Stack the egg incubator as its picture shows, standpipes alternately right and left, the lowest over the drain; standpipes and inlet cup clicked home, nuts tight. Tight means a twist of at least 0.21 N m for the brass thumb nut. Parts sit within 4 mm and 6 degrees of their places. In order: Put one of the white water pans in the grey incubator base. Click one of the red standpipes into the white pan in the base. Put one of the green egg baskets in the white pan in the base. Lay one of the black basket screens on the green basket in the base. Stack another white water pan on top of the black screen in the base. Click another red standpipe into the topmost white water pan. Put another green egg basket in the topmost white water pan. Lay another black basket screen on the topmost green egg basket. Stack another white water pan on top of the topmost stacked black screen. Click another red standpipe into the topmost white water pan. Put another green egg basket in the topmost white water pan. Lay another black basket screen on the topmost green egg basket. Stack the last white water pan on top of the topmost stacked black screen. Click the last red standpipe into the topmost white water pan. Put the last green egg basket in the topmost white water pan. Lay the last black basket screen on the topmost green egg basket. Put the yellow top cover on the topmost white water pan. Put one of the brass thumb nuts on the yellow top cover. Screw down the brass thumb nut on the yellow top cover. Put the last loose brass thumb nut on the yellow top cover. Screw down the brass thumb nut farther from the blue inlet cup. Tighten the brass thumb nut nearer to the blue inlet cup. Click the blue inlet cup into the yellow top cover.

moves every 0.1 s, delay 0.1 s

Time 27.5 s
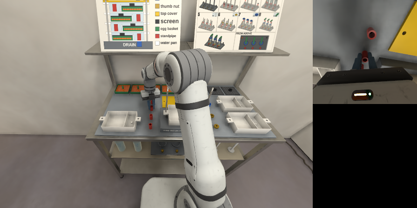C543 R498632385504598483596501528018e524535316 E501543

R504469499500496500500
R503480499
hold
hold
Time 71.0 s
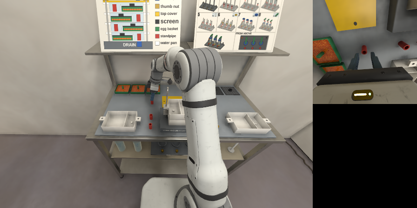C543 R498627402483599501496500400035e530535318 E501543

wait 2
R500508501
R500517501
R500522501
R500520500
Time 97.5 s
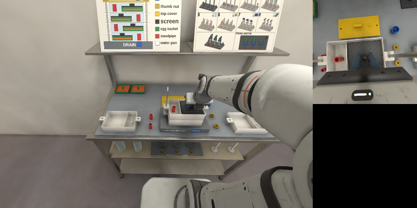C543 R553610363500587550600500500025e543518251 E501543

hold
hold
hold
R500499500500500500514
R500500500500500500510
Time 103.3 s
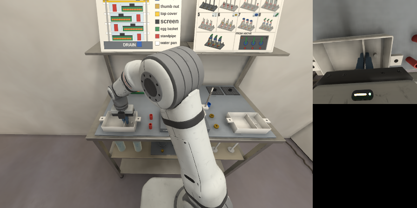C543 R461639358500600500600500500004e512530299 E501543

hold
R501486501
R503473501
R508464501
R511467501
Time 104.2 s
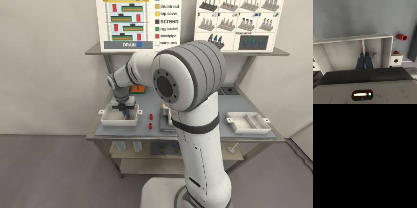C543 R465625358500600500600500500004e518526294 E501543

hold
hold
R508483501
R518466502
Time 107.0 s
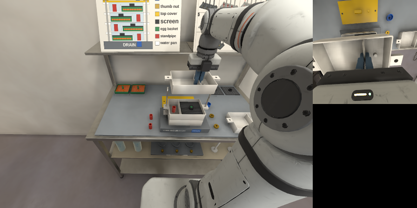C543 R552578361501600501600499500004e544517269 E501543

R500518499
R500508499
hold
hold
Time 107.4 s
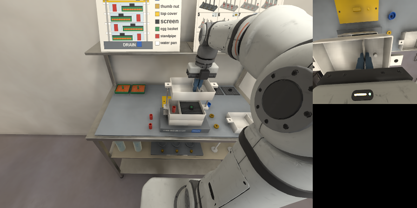C543 R553583361501600501600499501004e544517269 E501543

hold
R499500500
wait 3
R501504500499501500500
R501509500498502500500
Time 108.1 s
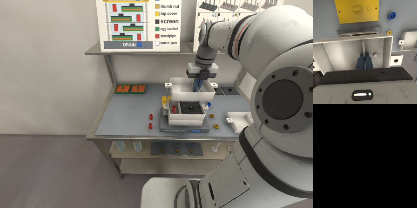C543 R552583361501600501600499501004e544517269 E501543

R500512500
R500512499
R500513499
R500513500
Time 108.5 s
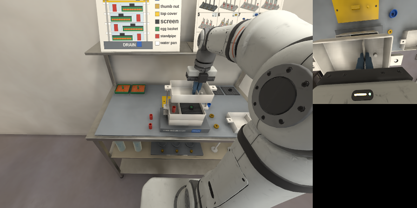C543 R553588361501600499600499499004e545517270 E501543

R500508500
hold
hold
hold
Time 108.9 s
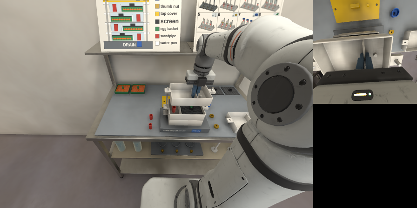C543 R553591361501600499600499499004e545518271 E501543

R500511500
R499523500
R499530500
R500527500
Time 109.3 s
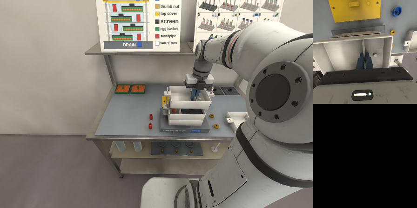C543 R552599361501600499600499499004e545518272 E501543

R500521500
R500514500
R500507500
R500503500
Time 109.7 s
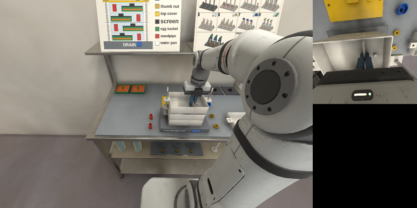C543 R552606361501600499600499499004e545518274 E501543

hold
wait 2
R500500500500500500516
hold
hold
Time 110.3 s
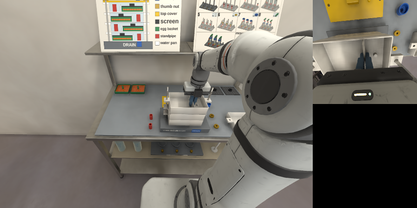C543 R552606361501600500600499499005e545518274 E501543

hold
hold
hold
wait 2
R500486500
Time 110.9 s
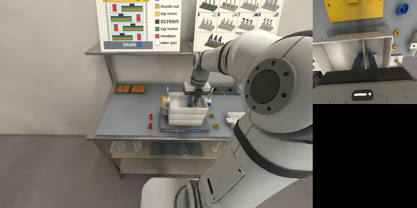C543 R552606361501600499600499499020e545518274 E501543

R500472500500500500504
R498465500500499500500
R493469502499498500500
R482472508498496500500
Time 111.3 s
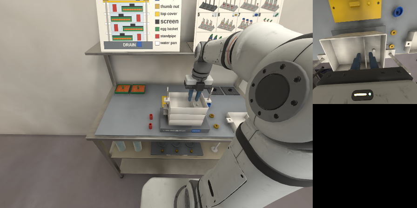C543 R551594361501600499600499500024e544518272 E501543

R470474513497495500504
R459482516497494500500
R453491518497494500503
R451502517497494500500
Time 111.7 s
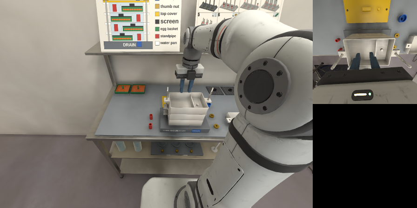C543 R536586367502600495600499508031e543518278 E501543

R450509514497494500504
R451515509497495501500
R452518505497495501500
R456526501497495500500
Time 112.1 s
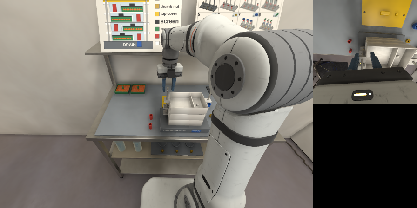C543 R519590371502600491599499515035e539520286 E501543

R461533497498495500500
R469541493497496500500
R475545492497496500504
R481548492497495500500
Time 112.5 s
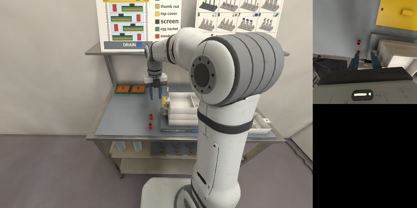C543 R503607370504599487598499522035e532523294 E501543

R484548491497495500500
R490543492498496500500
R494536495499497500497
R498522498
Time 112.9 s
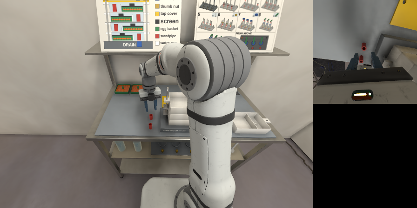C543 R498625367505599484596499528037e528526300 E501543

R499510499
hold
R500501499499500500500
R500500500
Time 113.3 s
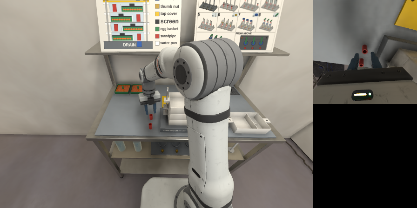C543 R498627367505599484596500528036e527526301 E501543

hold
hold
hold
R500508501
R500517501
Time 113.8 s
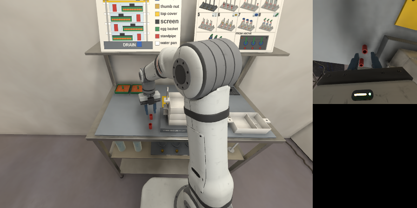C543 R498628367505598483596500528036e527527302 E501543

R500522501
R500519501
R500513500
R500507500
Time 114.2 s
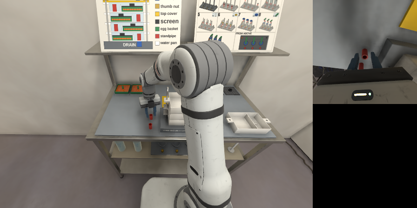C543 R498636367505598483596500528036e525529306 E501543

R500503500
hold
hold
R500499500500500500464
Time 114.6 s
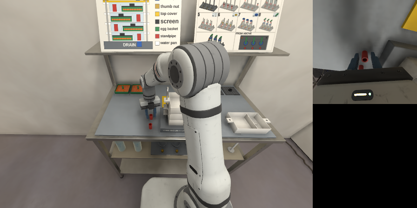C543 R498637367505598483596500528036e525529306 E501543

hold
hold
hold
hold
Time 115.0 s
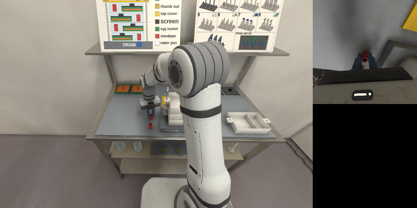C543 R498637367505598483596500528018e525529306 E501543

hold
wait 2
R500487500
R500475500
R502467500501498500500
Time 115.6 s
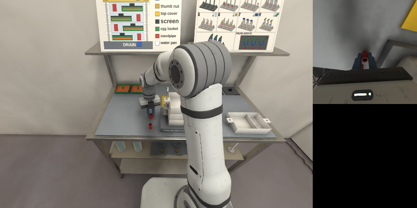C543 R498632367505598483596500528018e526528304 E501543

R503470501500497500500
R502481502500497500500
R501493501
hold
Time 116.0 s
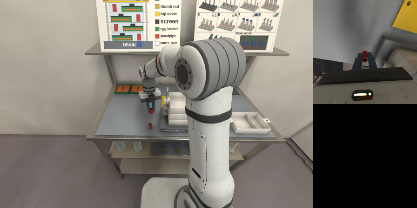C543 R499624368506599484595500532018e528526301 E501543

hold
R506483502500497500500
R512465505500494500500
R518453508500492500500
R520452509500491500500
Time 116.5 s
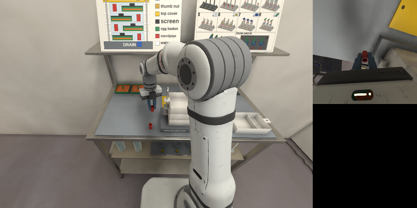C543 R502615369506599484593500537018e530524297 E501543

R523453509500491500500
R527453507500491500500
R531457505500492499500
R535461503500492499500
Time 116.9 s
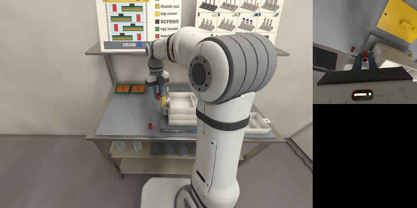C543 R510598372508599485588500547018e534523294 E501543

R541469498500492499500
R547476492500491500500
R550484488500491500500
R551489486500492499500
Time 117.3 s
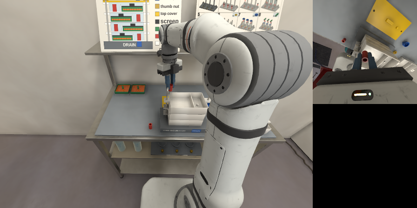C543 R529584370510599486581500558018e540520287 E501543

R551495486500492499500
R551502485500492499500
R549512485500492499500
R543520486500492499500
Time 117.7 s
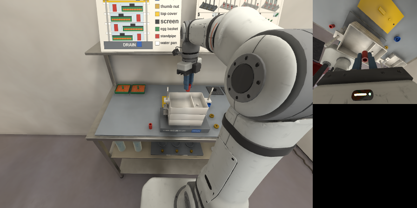C543 R550583365512599488574499567018e544518279 E501543

R529525491500494499500
R515527496500496500500
R505527499
R501525499
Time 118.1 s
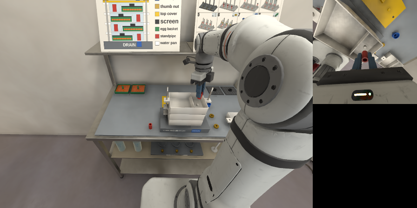C543 R560593361513598488569500572018e545518278 E501543

R500517499
R499508500
R500502500
hold
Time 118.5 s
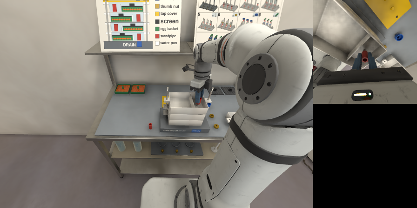C543 R560599361513598488569499572018e545518279 E501543

hold
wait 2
R500504500
R500508500
R500510500
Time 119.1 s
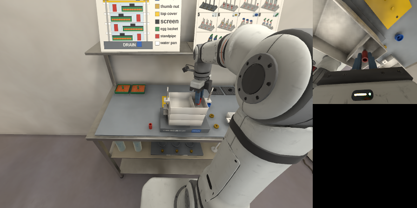C543 R560601361513598488569499572018e545519279 E501543

R500509500
R500508499
R500507500
R500506500
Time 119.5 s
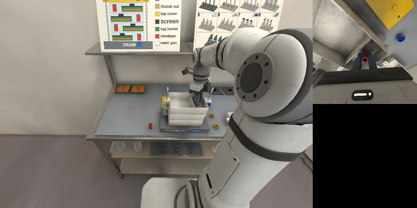C543 R560603361513598488569499573018e545519280 E501543

hold
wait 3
R500502500
R500498500
R500497500
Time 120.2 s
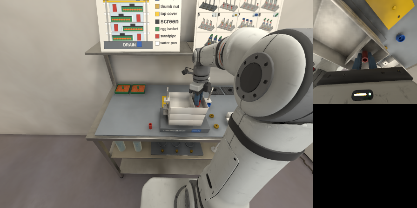C543 R560603361513598488569499573018e545519280 E501543

hold
R500498500
R500498500
hold
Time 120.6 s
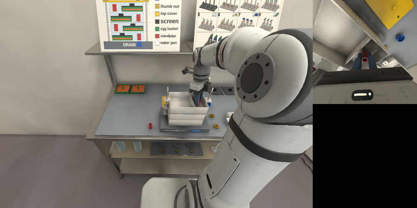C543 R560602361513598488569499573018e545519279 E501543

hold
hold
R500502500
R500503500
R500503500
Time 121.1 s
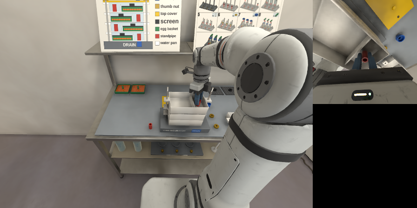C543 R560603361513598488569499573018e545519280 E501543

hold
hold
R500500500500500500515
R500500500500500500507
hold
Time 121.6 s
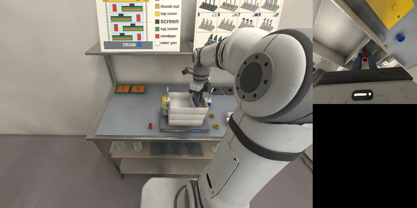C543 R560603361514598488569499573027e545519280 E501543

hold
hold
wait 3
R500485500
R499471500
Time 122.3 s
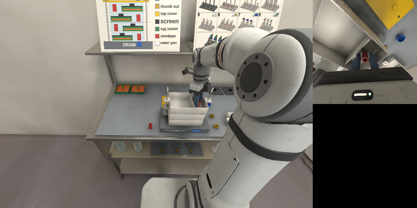C543 R560603361513598488569499573025e545519280 E501543

R495467503501502501500
R488474509502504502504
R475483520504507504500
R463490528506509506500
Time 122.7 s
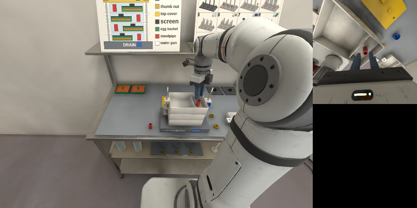C543 R557591364511599490572499570025e545519279 E501543

R456497533508510507500
R454502536509510508500
R453505537511509509500
R453508538513509509500
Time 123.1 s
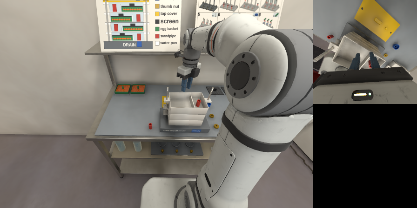C543 R539590377501600500580499559029e543520286 E501543

R454511538514510509500
R454514538515510509500
R455517537515510509500
R456519536515510508504
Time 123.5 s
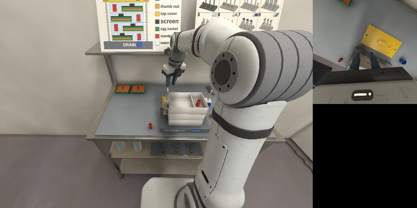C543 R521594392490598520588499548029e539521291 E501543

R457520535515509508500
R457521535515509507500
R457520533514510506497
R456520532513511504500
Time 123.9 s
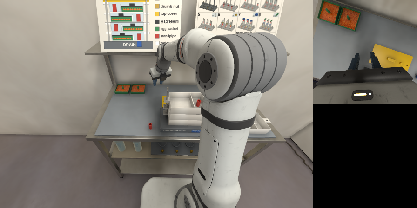C543 R505601405485591538593500538033e536523296 E501543

R456520532511511503500
R456519532509510502500
R458520532506511502500
R459522533504511501500
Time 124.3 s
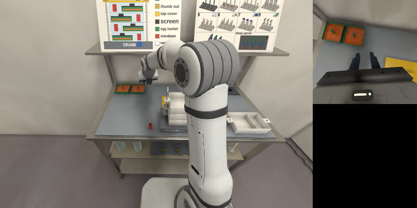C543 R485610420489584554598499522030e524531309 E501543

R463526534500512500500
R469530533497512500500
R479531529496511500500
R488528523495509500500
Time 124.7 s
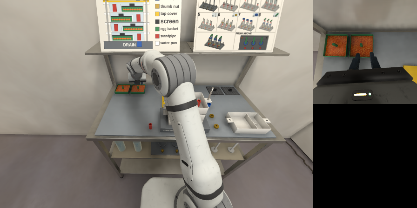C543 R471621433497584554600500505030e512545324 E501543

R494518514
R498509507498502500500
hold
R500500500
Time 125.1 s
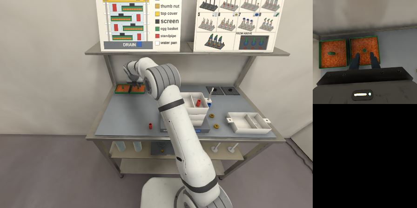C543 R469627438501587550600500498030e509551329 E501543

hold
hold
hold
R500506506
R499512511500499500500
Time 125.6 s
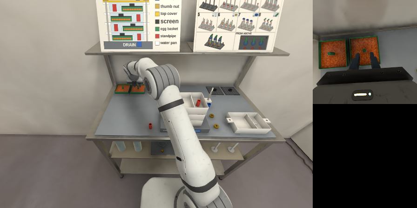C543 R469628439501587550600500498030e509552331 E501543

R499517513
R500516511
R501511507
R501507504
